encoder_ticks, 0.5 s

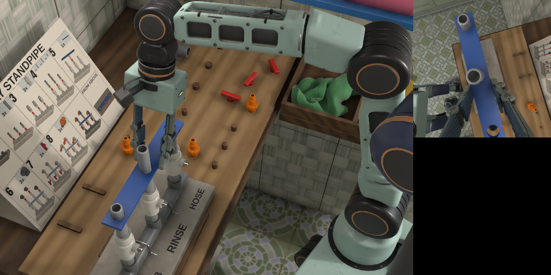R joints -11 7 13 88 14 83 -84, 409 234 291, -7 25 -96, 96 28 0, 39. Torso joints 212. Base. Camera -91 674 1156, 40 -48 -78, -77 -63 0
1927,2132,2196,3049,2202,2990,1088,39,212,0,0,2048

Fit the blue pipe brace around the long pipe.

1926,2137,2197,3072,2200,2968,1084,30,212,0,0,2048
